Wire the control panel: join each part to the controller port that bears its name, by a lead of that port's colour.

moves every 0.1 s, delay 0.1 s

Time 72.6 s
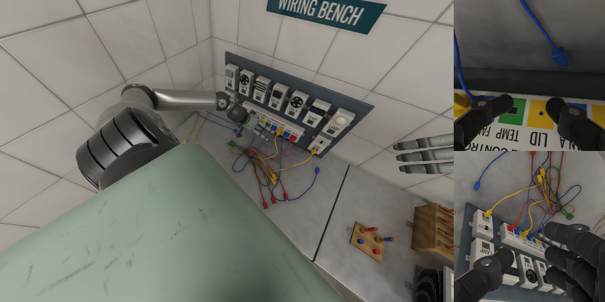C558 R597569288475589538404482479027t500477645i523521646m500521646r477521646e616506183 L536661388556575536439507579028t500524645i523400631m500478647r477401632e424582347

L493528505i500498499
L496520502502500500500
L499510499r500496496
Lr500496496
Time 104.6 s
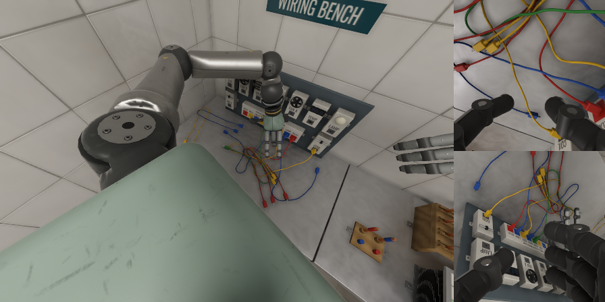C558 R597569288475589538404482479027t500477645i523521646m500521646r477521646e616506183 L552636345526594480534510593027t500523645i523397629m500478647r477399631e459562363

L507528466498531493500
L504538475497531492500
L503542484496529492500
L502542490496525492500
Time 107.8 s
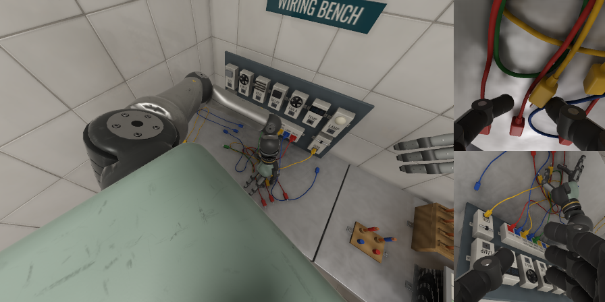C558 R597569288475589538404482479027t500477645i523521646m500521646r477521646e616506183 L546674311511593466593503538027t500523645i523397629m500478647r477399631e473579358

L508484511500501500500
L514484520
L516486524499501500500
L517488525499501500500
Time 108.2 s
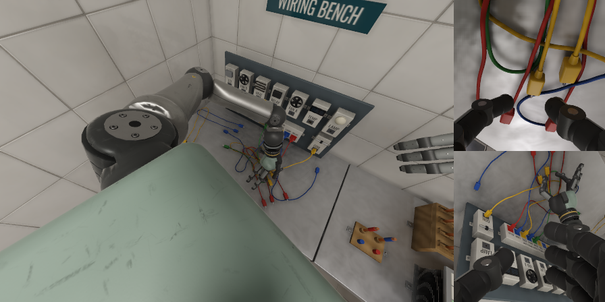C558 R597569288475589538404482479027t500477645i523521646m500521646r477521646e616506183 L551668319510593465593503537027t500523644i523397629m500478647r477399631e475575359

L513490520499501500500
L509493513
L504496507500501500500
hold
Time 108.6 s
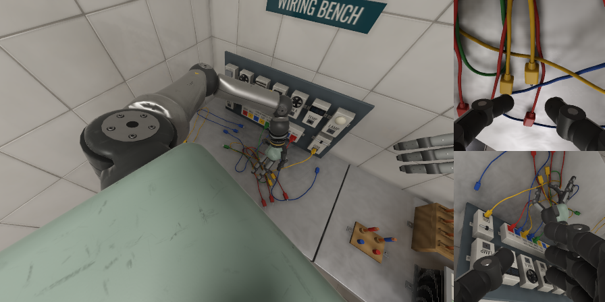C558 R597569288475589538404482479027t500477645i523521646m500521646r477521646e616506183 L555665326510593464594504535027t500523644i523397629m500478647r477399631e479573359

hold
hold
L499506498501501500500m500502500r500498498
L499513496501502500500t500499500m500504499
L498518496501502500500t500492498i500504503m500513496r500500499
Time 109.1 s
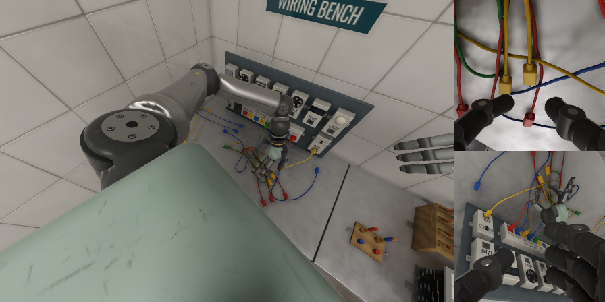C558 R597569288475589538404482479027t500477645i523521646m500521646r477521646e616506183 L555667325509593464594504534026t500523644i523397629m500479647r477400631e480574359

L498520497501502500500t500498500i500501500m500501500r500498498
L499517498t500495499i500501501m500508498r500498498
L499513499t500501501i500497498m500497502r500496496
L499508500t500498501m500502501
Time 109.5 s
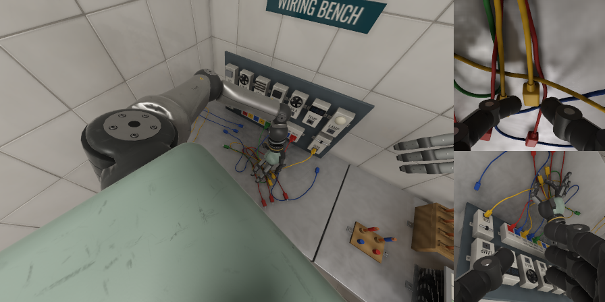C558 R597569288475589538404482479027t500477645i523521646m500521646r477521646e616506183 L555675324508593465595504532015t500519644i523399630m500486645r477402633e481578357

Lt500500501m500501501
L499500499t500502501m500503501
L499500499m500504500
Lm500505500
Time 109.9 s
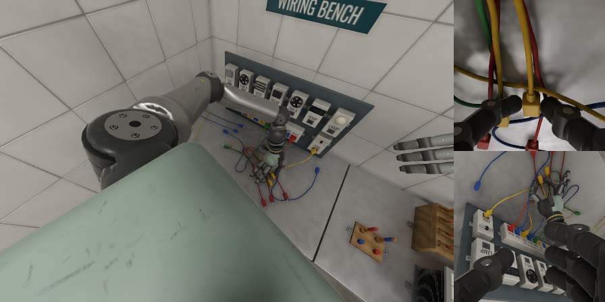C558 R597569288475589538404482479027t500477645i523521646m500521646r477521646e616506183 L555676324508593465595504532015t500519645i523397629m500486646r477402633e482578357

Lm500505500
L500498499t500486495i500502501m500519491r500497497
L500497500t500472487i500505504m500536476r500499500
L499496501t500462478i500507506m500546460r500503502
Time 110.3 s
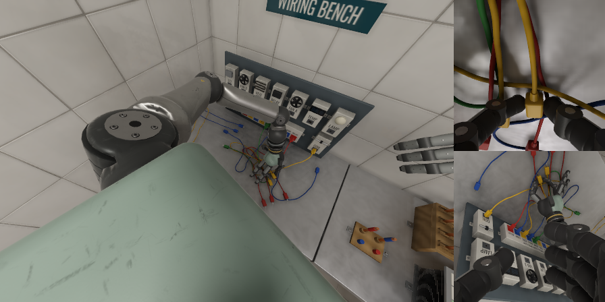C558 R597569288475589538404482479027t500477645i523521646m500521646r477521646e616506183 L555676324508593465595503532011t500520645i523399631m500491646r477402634e482578357

L498495504t500464479i500507505m500545462r500505504
L496493508i500505504r500506505
L495492512i500504503r500507505
L494489512i500502501
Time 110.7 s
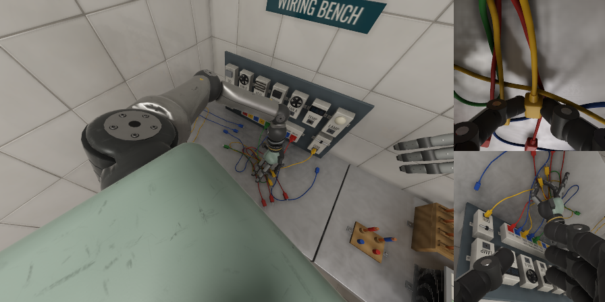C558 R597569288475589538404482479027t500477645i523521646m500521646r477521646e616506183 L554674327509593465595503532008t500518644i523410639m500491646r477407637e480576358

L495487511
L497486508r500504502
L498486504i500503502r500504502
L498491501i500505503r500504502
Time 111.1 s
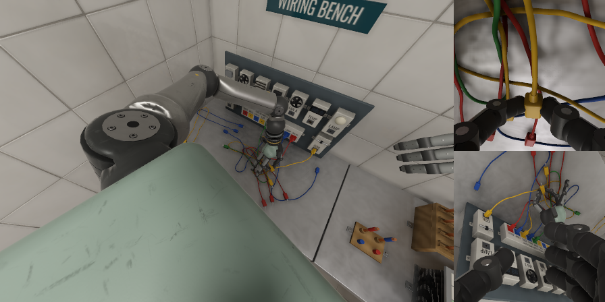C558 R597569288475589538404482479027t500477645i523521646m500521646r477521646e616506183 L553669332509593465595503532008t500517644i523411640m500491646r477413641e478573359

L499496500r500505502
Li500502501r500505502
Li500502501r500505502
L500498499500499500500r500504502
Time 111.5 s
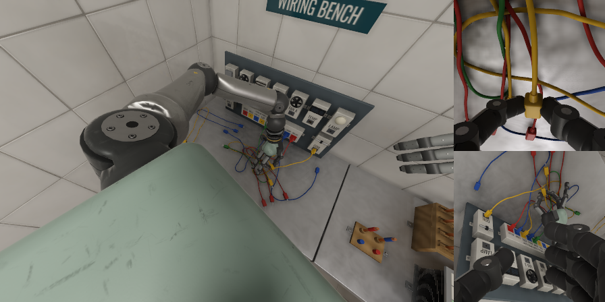C558 R597569288475589538404482479027t500477645i523521646m500521646r477521646e616506183 L552667332508593465595503532008t500517644i523416643m500491646r477419643e477573360

L499492500500495499500
L498484501499490499500
L497474501498483499500
L497465502498476499500
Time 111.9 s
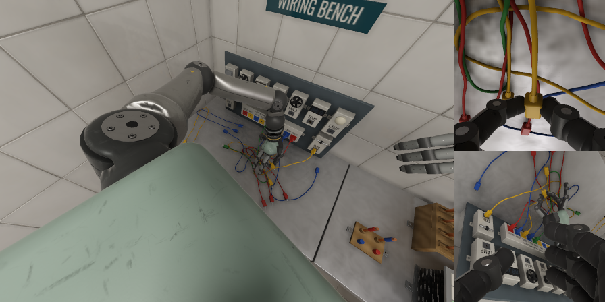C558 R597569288475589538404482479027t500477645i523521646m500521646r477521646e615506183 L552663333513593465591503542008t500517644i523417643m500491646r477422645e471571361

L496458504496471498500
L495455506495468497500e461486502
L492460514493467497500e460485500
L490470524490467497500
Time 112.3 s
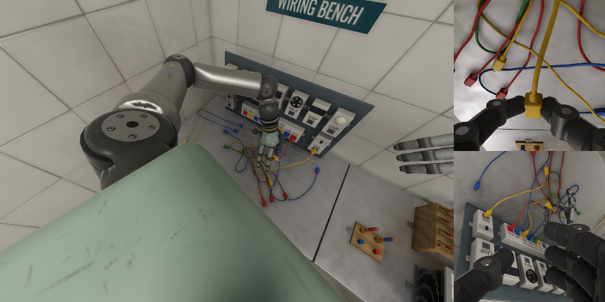C558 R597569288475589538404482479027t500477645i523521646m500521646r477521646e616506183 L551645335531590470564504577008t500517644i523417643m500491646r477422645e454565362

L486481534488467497500
L484488541488468496500
L482491545487469495500
L482493544486470495500
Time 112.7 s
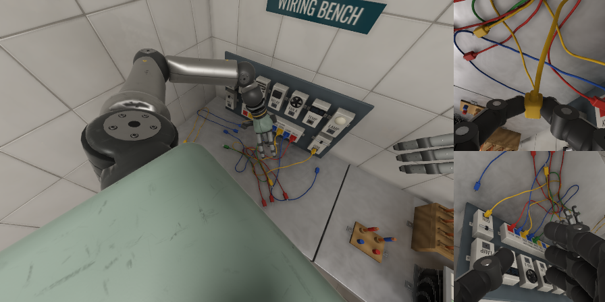C558 R597569288475589538404482479027t500477645i523521646m500521646r477521646e616506183 L546638349547585474526515596008t500517644i523417643m500491646r477422645e440563359

L482494544485470495500
L483495542484471494500
L485503537482472493500
L488512530482473493500
